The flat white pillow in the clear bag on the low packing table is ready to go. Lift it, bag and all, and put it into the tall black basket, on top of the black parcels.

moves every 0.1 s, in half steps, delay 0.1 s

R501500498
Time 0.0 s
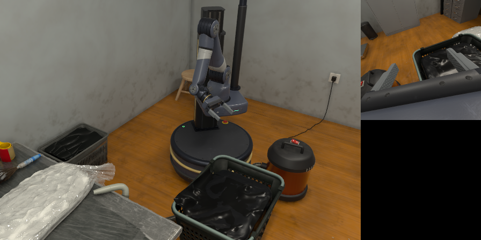C531 R563726637566535434432492428110e538624695

R491502492502502501500
R475506484503506503500
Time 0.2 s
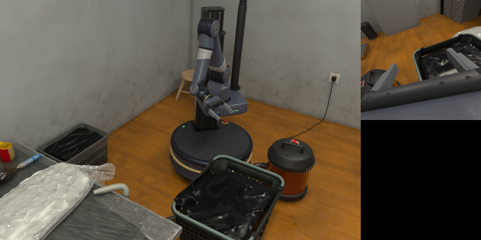C531 R563726636565536433431492428110e538624695

R454510474506510502500
R439514467506514502500
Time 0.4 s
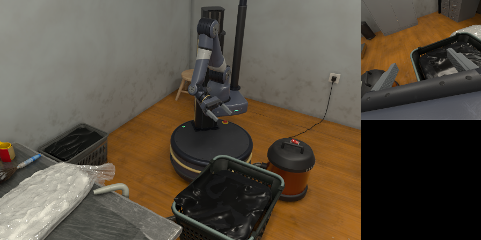C531 R559727634563537432429492430110e537624695

R425516462507516504500
R410518458510520503500
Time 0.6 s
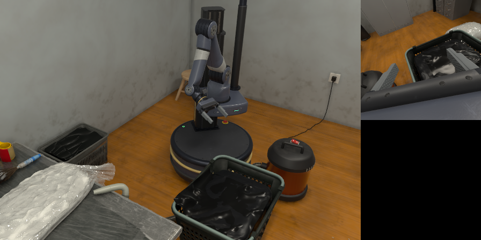C531 R552728631559539430426493433110e535625694

R403518460510522503500
R403518462510522503500
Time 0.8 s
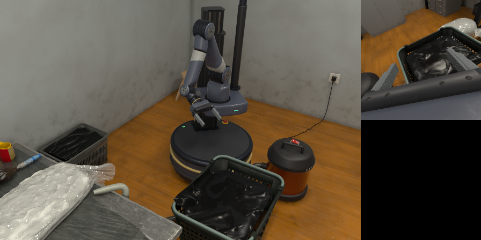C531 R542730626554542427421495439110e532627694

R401518465510524503500
R401520468510524503500
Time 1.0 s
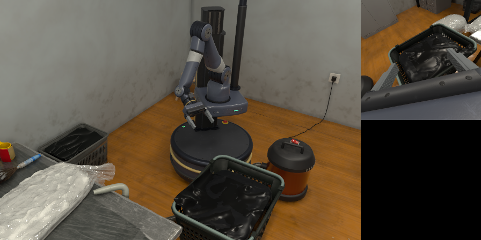C531 R530732622547546424416496446110e528629693

R398520471509524502500
R399520474509526502500
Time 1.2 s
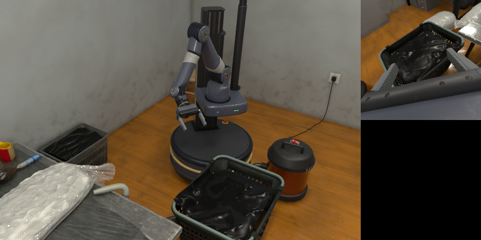C531 R519734619540549422412497453110e525630693

R400518478509526502500
R396518480507526501500
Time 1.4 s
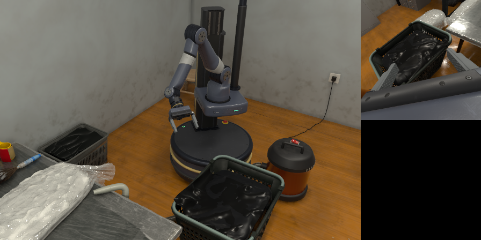C531 R508736616532552420408498462110e521633692

R398518481506526500500
R396518483506526500500
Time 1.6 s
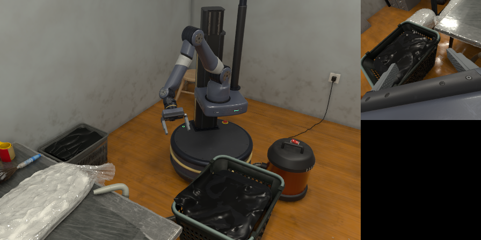C531 R496738614524553419404499471110e518635692

R397518486507526501500
R394518489506526500500
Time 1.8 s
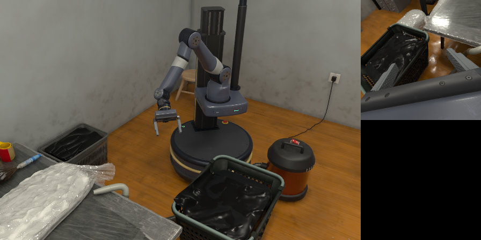C531 R485740612517555418402500480110e514638691

R396518490504526501500
R394518492504528501500
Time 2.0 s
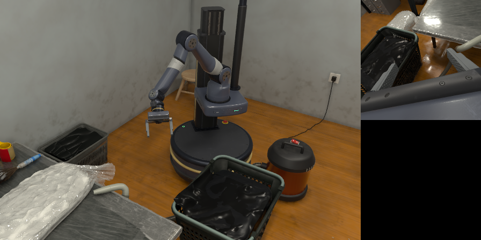C531 R473742611509556418401501490110e510641691

R399516493503528500500
R397516494503528500500
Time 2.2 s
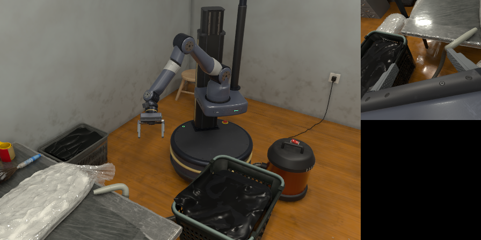C531 R459744610499558418400502503110e505647690

R393518496503530500500
R393520499502530501500
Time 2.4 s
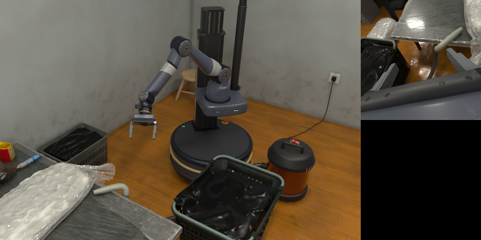C531 R447746610490559420401502514110e501651690

R398518500502530501500
R398518500502530501500
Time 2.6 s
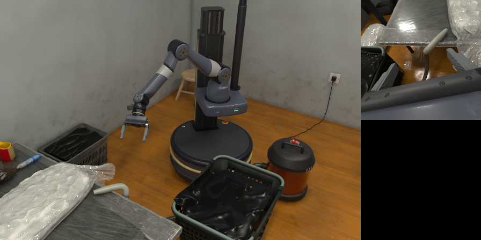C531 R435748610481559421403502525110e498656689

R395520503500532503500
R398520505500532503500
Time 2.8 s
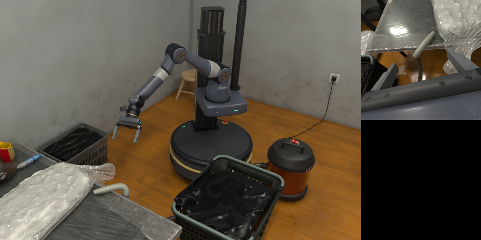C531 R423750610472559424407502536110e494661689

R404518505500530503500
R414516506499528504500
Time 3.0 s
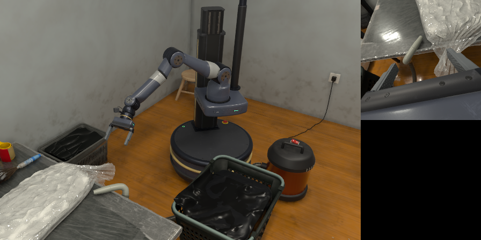C531 R413752611463559428411501546110e492667688

R430512506496524505500
R449508504496516505500
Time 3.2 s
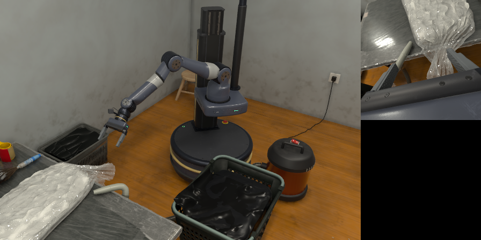C531 R406753611458557430415501552110e490670688

R472504502499510504500
hold
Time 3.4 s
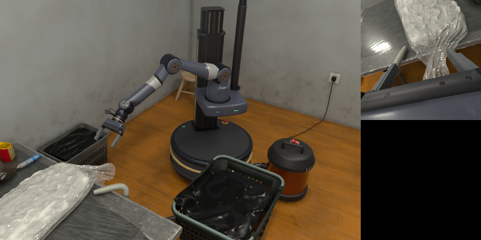C531 R401754612453556432418500557110e489673687

R500498497
R501498498500500500500
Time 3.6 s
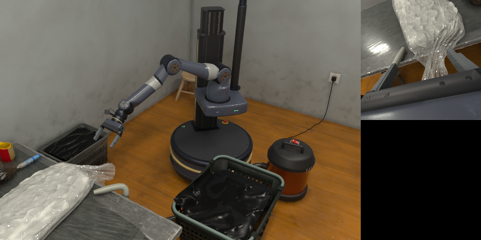C531 R400754612452556432418500558110e489674687

hold
hold
R501504498
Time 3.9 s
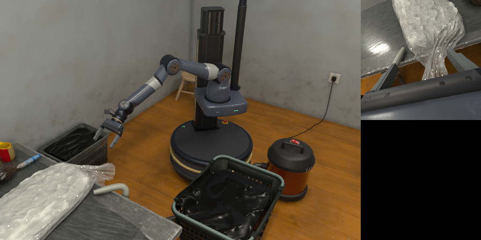C531 R400754612452556432418500558110e489674687

R501514498e500516500
R503528500e500530500
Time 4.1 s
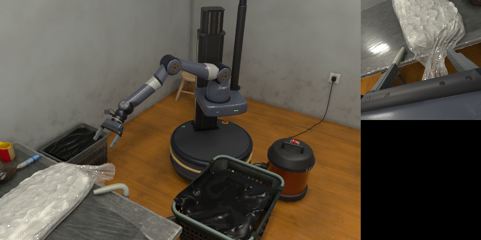C531 R400755612452556432418500558110e488675687

R503540500e500542500
R501548498e498548499
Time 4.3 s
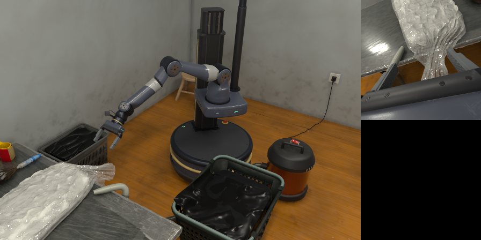C531 R400758612452556432418500558110e488678687

R501552498e497550497
R502544501e498542499
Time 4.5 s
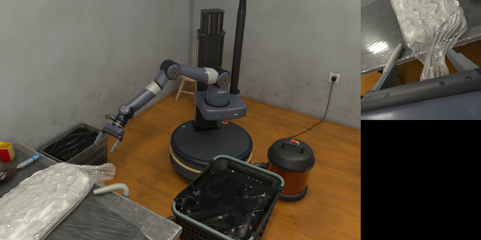C531 R400765612452556432418500558110e488686687

R502538501e500538500
R500536500e500538500
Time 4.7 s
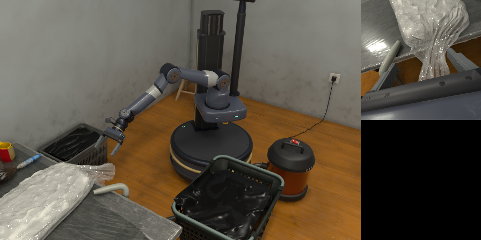C531 R400769612452556432418500558110e488688687

R501534498e500538500
R501536498e500538500
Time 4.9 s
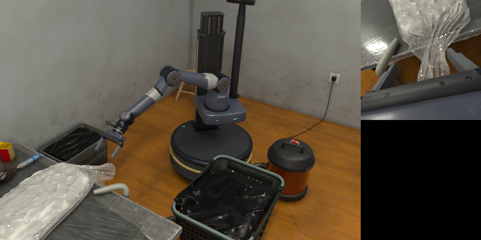C531 R400773612452556432418500558110e488692687

R503534500e500536500
R503534500e500536500
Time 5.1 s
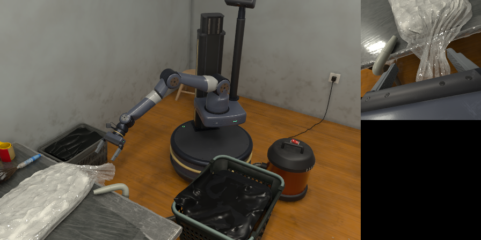C531 R400777612452556432418500558110e488696687

R502538501e500540500
R500536500e500540500
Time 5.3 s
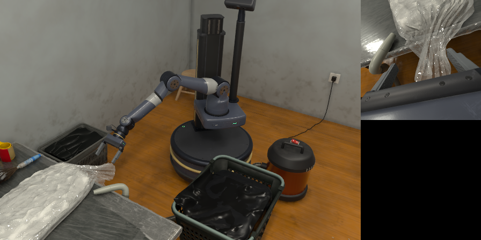C531 R401782612452556432418500558110e488702687

R500526500e502534501
R501512498
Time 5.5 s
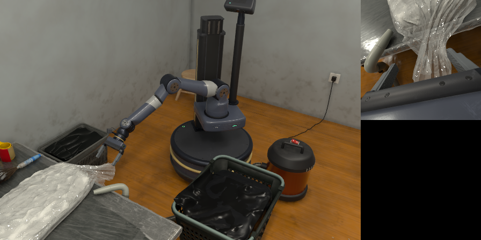C531 R400785612452556432418500558110e488704687

hold
hold
